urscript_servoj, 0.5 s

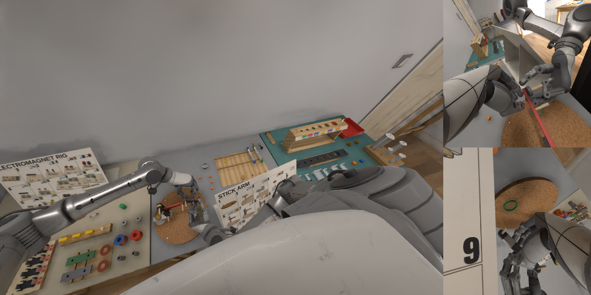R joints 19 26 -102 101 -52 -76 -30, 373 -15 140, 99 -12 0, 8 64 -76, 31, tips 15 27 134, 27 74 135, 6 73 135, -11 45 63. L joints 46 37 -74 108 85 -55 -25, 409 9 162, -30 4 -95, 14 99 0, 10, tips 16 -37 134, 25 -64 135, 7 -64 135, -11 -65 131. Torso joints 940. Base. Head -24 52. Camera 123 -30 851, 56 -25 -79, -41 -91 0
servoj([0.3371, 0.4470, -1.7804, 1.7605, -0.9109, -1.3297, -0.5173]) # right
rq_move(180) # right
set_thumb([0.015, 0.027, 0.134]) # right
set_index([0.027, 0.074, 0.135]) # right
set_middle([0.006, 0.073, 0.135]) # right
set_ring([-0.011, 0.045, 0.063]) # right
servoj([0.8006, 0.6385, -1.2923, 1.8874, 1.4796, -0.9604, -0.4380]) # left
rq_move(229) # left
set_thumb([0.016, -0.037, 0.134]) # left
set_index([0.025, -0.064, 0.135]) # left
set_middle([0.007, -0.064, 0.135]) # left
set_ring([-0.011, -0.065, 0.131]) # left
set_torso([0.940])
set_base([0.000, 0.000, 0.0000])
set_head([-0.4202, 0.9077])

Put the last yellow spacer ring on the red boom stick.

servoj([0.3379, 0.4306, -1.7761, 1.7501, -0.9043, -1.3301, -0.5242]) # right
rq_move(87) # right
set_thumb([0.011, 0.009, 0.134]) # right
set_index([0.026, 0.094, 0.135]) # right
set_middle([0.006, 0.094, 0.135]) # right
set_ring([-0.011, 0.044, 0.071]) # right
set_thumb([0.017, -0.037, 0.134]) # left
